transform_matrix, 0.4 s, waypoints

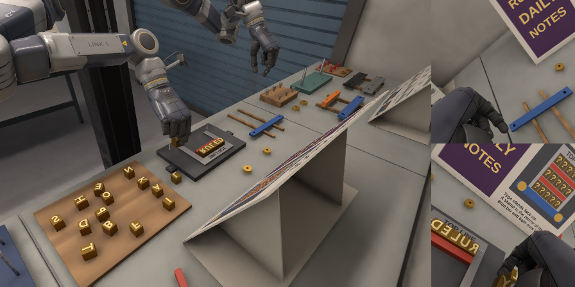R 415 -87 928, 0 -1 -100, 100 -7 0, 8, tips 15 30 123, 15 62 125, 6 45 62, -10 43 56, -22 42 51. L 414 281 1023, -3 1 -100, -100 2 3, 9, tips 15 -29 124, 15 -64 125, 6 -43 74, -10 -40 66, -21 -39 60. Base. Camera 826 -433 1305, -51 63 -59, 75 66 5
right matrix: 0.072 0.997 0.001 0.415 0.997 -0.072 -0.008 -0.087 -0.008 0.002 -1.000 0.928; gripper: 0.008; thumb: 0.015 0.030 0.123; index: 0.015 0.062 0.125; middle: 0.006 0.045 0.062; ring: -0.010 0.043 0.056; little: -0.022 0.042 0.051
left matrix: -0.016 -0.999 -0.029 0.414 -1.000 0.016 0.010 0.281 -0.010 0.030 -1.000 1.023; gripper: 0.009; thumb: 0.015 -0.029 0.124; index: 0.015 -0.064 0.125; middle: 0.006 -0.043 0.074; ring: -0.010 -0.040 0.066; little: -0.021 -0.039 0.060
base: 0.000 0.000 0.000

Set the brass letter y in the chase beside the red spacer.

right matrix: -0.025 1.000 -0.004 0.412 1.000 0.025 0.001 -0.007 0.001 -0.004 -1.000 0.919; gripper: 0.000; thumb: 0.016 0.043 0.119; index: 0.017 0.050 0.121; middle: 0.006 0.045 0.063; little: -0.021 0.042 0.051
left matrix: -0.016 -0.999 -0.030 0.414 -1.000 0.016 0.010 0.282 -0.009 0.030 -1.000 1.022; gripper: 0.010; thumb: 0.015 -0.028 0.124; middle: 0.006 -0.043 0.075; ring: -0.010 -0.041 0.065
